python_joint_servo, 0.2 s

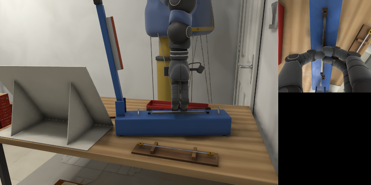R joints 28 98 -68 87 -51 8 142, 379 -936 90, 0 -1 -100, 53 -85 1, 0, tips 0 -11 158, 15 3 159, -15 3 158. Torso joints 909. Base. Camera 694 -1597 356, -57 78 -27, 81 58 -4
arm.servo_j([0.495, 1.714, -1.187, 1.517, -0.890, 0.142, 2.477])
arm.gripper.move(0.000)
arm.move_thumb(0.000, -0.011, 0.158)
arm.move_index(0.015, 0.003, 0.159)
arm.move_middle(-0.015, 0.003, 0.158)
torso.move(0.909)
base.move(0.000, 0.000, 0.000)

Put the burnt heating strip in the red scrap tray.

arm.servo_j([0.500, 1.739, -1.173, 1.545, -0.908, 0.147, 2.459])
arm.move_thumb(0.000, -0.009, 0.156)
arm.move_index(0.015, 0.002, 0.158)
